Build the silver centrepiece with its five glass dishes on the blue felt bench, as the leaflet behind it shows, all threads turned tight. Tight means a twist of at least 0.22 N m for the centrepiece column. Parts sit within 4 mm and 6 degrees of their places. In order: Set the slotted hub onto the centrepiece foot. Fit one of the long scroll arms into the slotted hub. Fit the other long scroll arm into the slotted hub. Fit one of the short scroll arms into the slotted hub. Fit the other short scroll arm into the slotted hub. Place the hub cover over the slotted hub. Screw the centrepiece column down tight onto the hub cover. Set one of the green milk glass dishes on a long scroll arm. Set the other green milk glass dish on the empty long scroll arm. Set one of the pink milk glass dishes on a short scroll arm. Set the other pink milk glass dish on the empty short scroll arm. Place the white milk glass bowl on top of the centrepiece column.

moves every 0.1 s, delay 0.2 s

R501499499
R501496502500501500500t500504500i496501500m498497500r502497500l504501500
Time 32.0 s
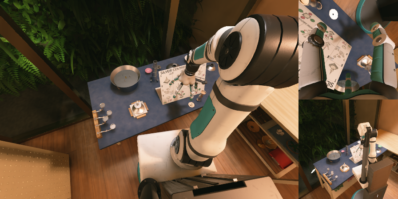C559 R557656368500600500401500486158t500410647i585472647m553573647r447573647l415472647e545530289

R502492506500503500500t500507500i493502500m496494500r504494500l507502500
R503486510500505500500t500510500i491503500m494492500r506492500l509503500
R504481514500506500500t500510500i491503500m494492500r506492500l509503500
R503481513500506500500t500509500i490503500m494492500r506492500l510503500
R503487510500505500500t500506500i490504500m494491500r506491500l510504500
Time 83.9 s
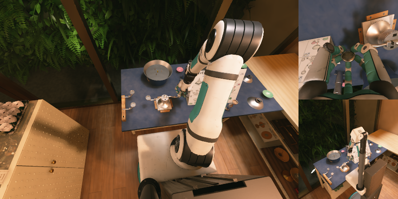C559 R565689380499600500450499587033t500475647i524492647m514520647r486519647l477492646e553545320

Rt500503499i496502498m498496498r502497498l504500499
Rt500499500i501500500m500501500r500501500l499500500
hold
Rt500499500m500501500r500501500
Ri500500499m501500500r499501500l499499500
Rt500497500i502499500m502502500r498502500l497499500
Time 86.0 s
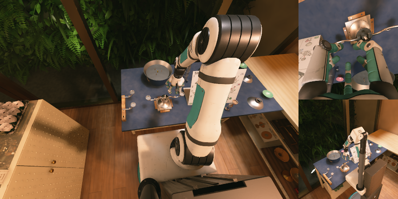C559 R544677382500600500454500589052t500466647i532489647m520528647r480527646l468489647e544539313

R447501504500503500500
R447502504500503500500
R447503504500503501500
R448503504500503501500
R448504504500503501500
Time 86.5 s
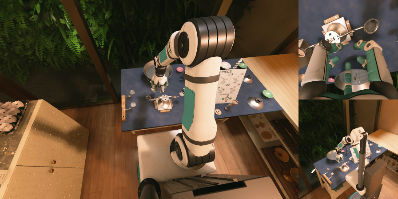C559 R515677384501600499460501592052t500466647i532489647m520528647r480527646l468489647e532541314

R448506504500503501500
R448508504500503501500
R449511504501503501500
R450514504501503501500
R455517503500503501500
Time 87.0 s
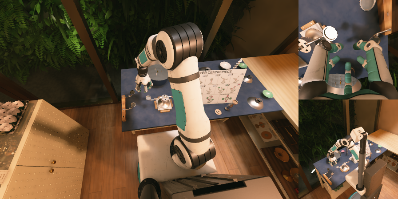C559 R486680387501600499465501594052t500466647i532489647m520528647r480527646l468489647e520547319

R461518503500503501500
R473514502
R485509500
R494504499
hold
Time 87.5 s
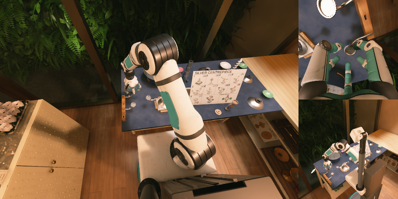C559 R466689388500600499469501595052t500466647i532489647m520528647r480527646l468489647e508557325

hold
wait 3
R502498500
hold
hold
hold
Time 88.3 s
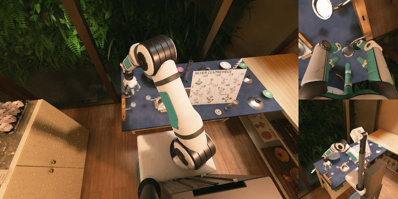C559 R465690388500600499469501595052t500466647i532489647m520528647r480527646l468489647e506559325

R501503499
R501508500501501500500
R501510500
R501510499
R501509499
R501508499
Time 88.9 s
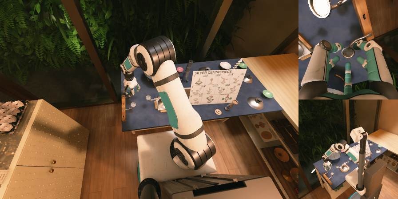C559 R465693389500600500470500595052t500466647i532489647m520528647r480527646l468489647e506560326

hold
hold
hold
Rt500504500i497501500m498497500r502498500l504501500
Rt500508500i493502500m496494500r504495500l507503500
Rt500511500i490503500m494492500r506492500l510504500
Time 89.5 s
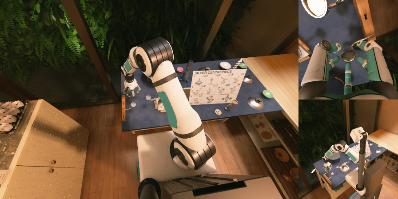C559 R465696389500600500470500595052t500466647i532489647m520528647r480527646l468489647e505562327

Rt500506500i489504500m494491500r507491500l505502500
Rt500506500i495502500m497495500r503496500l506502500
Rt500504498i497501498m498497498r502498498l504501498
Rt500508496i491503495m495493495r505493495l510503495
Rt500511494i485505492m491488492r509488492l515505492
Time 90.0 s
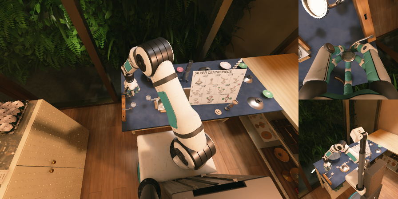C559 R465696389500600500470500595036t500475648i525492648m515521648r484521648l476492648e505562327

R501497499t500512494i484505492m490486492r509487492l515505492
R501493499
R502489499
R502486500r508488493
R501484500
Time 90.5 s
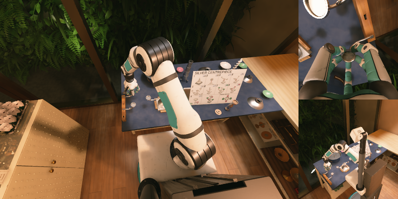C559 R465695389500600500470500595034t500476647i524492647m515521647r485521646l477493646e505561327

R501484499
R501485499
R501484500
R501488499
R501493499
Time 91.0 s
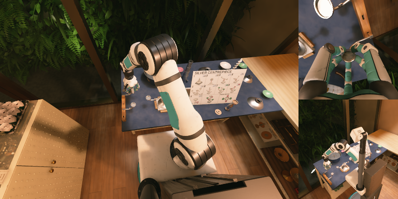C559 R465687389500600500470500595034t500476647i524492647m515521647r485521646l477493646e507557324

hold
hold
hold
R509494501500494500500
R518487503500488500500
R529478505500481500500
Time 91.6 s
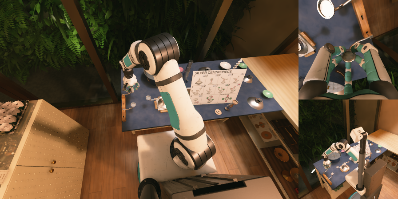C559 R465685389500600500470500595034t500476647i524492647m515521647r485521646l477493646e507556323

R537472506500475500500
R542469507500472500500
R542470507499471500500
R542470508499471500500
R542471508500471500500
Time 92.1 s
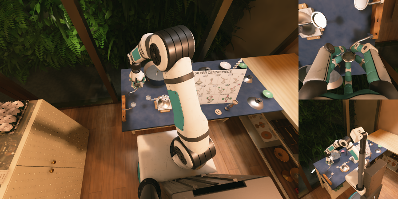C559 R480674392500600500437500578034t500476647i524492647m515521647r485521646l477493646e517549320

R542474507500471499500
R542479507500471499500
R542486508500471500500
R542492508500471500500
R542499508500471499500
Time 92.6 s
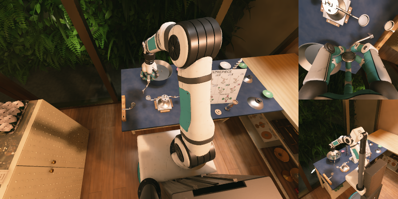C559 R502660397500600500406500535034t500476647i524492647m515521647r485521646l477493646e528542315

R541505507500471499500
R536515506500474500500
R530522505500479500500i484505492m491486492r507488494l513505494
R519523503500487500500
R510517501501494500500
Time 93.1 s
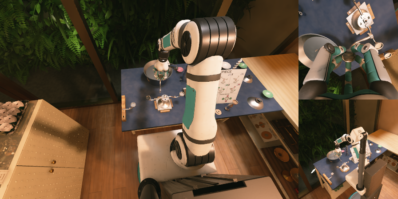C559 R523662401500600500401500483034t500476647i524492647m515521647r485521646l477493646e535543317

R504509499501498499500
hold
R500499499500500500500
hold
hold
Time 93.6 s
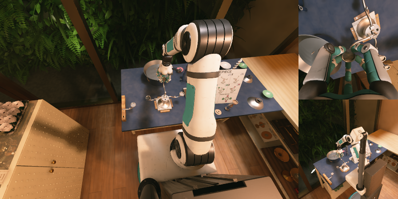C559 R529670402501600500404501471034t500476647i524492647m515521646r485521646l477493646e537545321

R500500497502500501500
R499502496504499502500
R500503496
R501504498
R501504499
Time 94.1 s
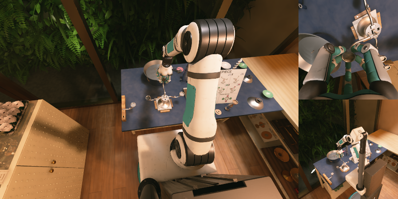C559 R528671401499600503405500470034t500476647i524492647m515521646r485521646l477493646e537544320

R501503500
R501503500
R501503500
R501503499
R501504498
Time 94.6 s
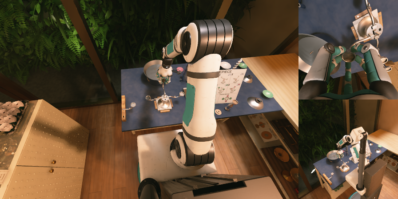C559 R528673401499600503405500470034t500476647i524492646m515521646r485521646l477493647e537545321

hold
hold
hold
R501499498501500501500
R501499498502500501500
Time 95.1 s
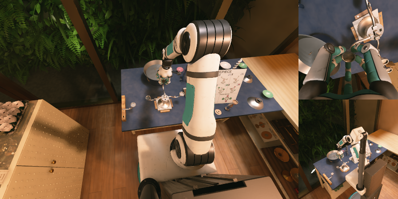C559 R528675401499600503405500470034t500476647i524492646m515521646r485521646l477493647e537546322

R501502498
R500505499501500500500
R500508500i484504492r509488494l514506493
R501507500
R501504500498500500500
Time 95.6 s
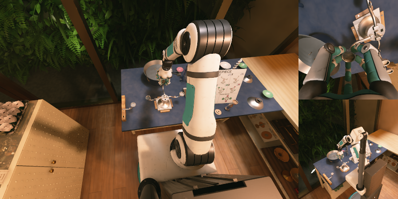C559 R528677401498600505405500470034t500476647i524492646m515521646r485521646l477493647e537546322

R501501501497500500500
hold
R501500500
hold
hold
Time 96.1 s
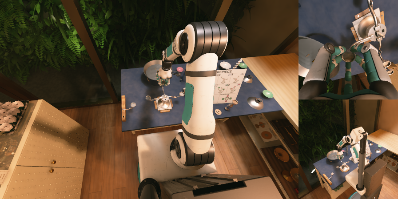C559 R528679401498600502405499470034t500476646i524492646m515521646r485521647l477493647e537548324

Rt500508497i488503495m494489495r506490495l511504495
Rt500503499i496501499m498496499r502497499l504501499
Rt500499500i501500500m500501500r500501500l499500500
Rr500501500
Rt500499499m500501499
Ri500500499m501500499r500501499l499500499
Rt500497500i502499500m502502500r498502500l497499500
Rt500493500i507498500m504505500r496506500l493498500
Rt500493500i508497500m504506500r495506500l493498500
Rt500495500i505498500m503503500r497503500l495498500
Ri502500500r499501500
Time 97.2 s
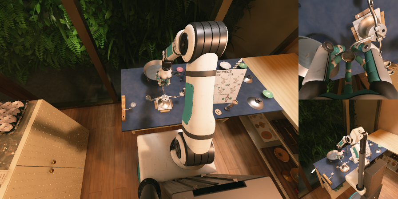C559 R528679401498600502405499470043t500471647i528491647m517524646r483524647l473491647e537548324

hold
R501498499
R501490499
R498481497499502500500
R486476489499511500500
R473478480499520500500
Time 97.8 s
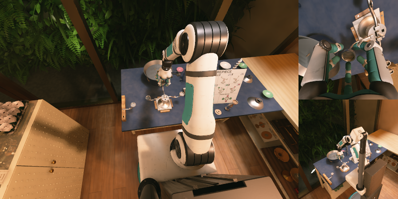C559 R528677401498600502405499470052t500466647i533490647m520527646r480528647l468490647e537547324

R464488473499527500500
R460498470499531500500
R459505469499532500500
R459509470499532500500
R459510470499532500500
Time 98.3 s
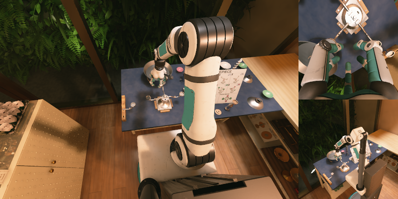C559 R513670391499600501400499507052t500466647i533490647m520527646r480528647l468490647e532541315

R459511470499532501500
R460511469499532501500
R460513470499532500500
R461515470499531500500
R462518471500530501500
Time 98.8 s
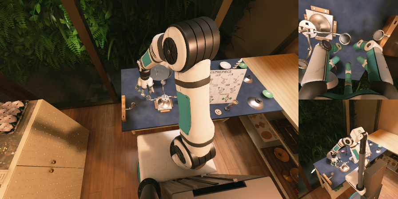C559 R491676375500600500421500562052t500466647i533490647m520527646r480528647l468490647e522541310

R467521474500527501500
R473522479500522501500
R482518486500515501500
R490512491500509501500
R496505496500504501500
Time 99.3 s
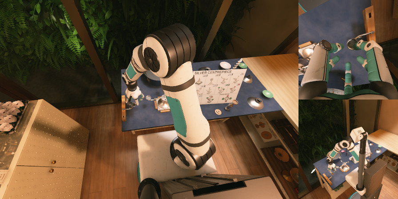C559 R472686361501600500461501592052t500466647i533490647m520527646r480528647l468490647e511544310

hold
R501499499
hold
hold
R501503500
R502508500
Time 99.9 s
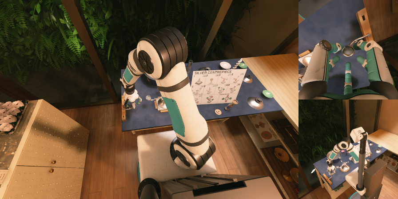C559 R469690359500600500469500595052t500466647i533490647m520527646r480528647l468490647e508546311

R502510500
R501509499
R501509499
R501508499
hold
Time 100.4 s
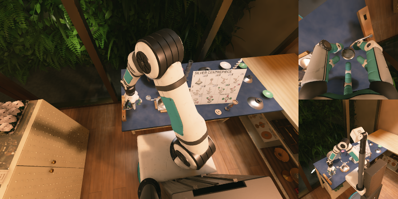C559 R469694359500600499469500595052t500466647i533490647m520527646r480528647l468490647e507548313

R501501499
Rt500502500i498500500m499499500r501498500l502501500
Rt500505500i495501500m497496500r503496500l505502500
Rt500508500i492502500m495494500r505493500l509503500
Rt500510500i490503500m494492500r506491500l511503500
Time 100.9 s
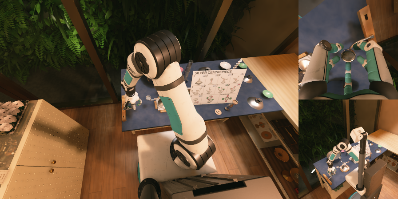C559 R469696359500600500469500595050t500467647i532490647m520527646r480527647l469490647e506550314

Rt500505500i493502500m496495500r503496500l506502500
Rt500501500i498501500m497496500r502498500
Rt500504498i495502497m497496497r504495497l507502496
Rt500509496i489504494m494491495r507490494l512504494
R501498499m494491494r507490494l512504494
R501495499i489503495
R501491499
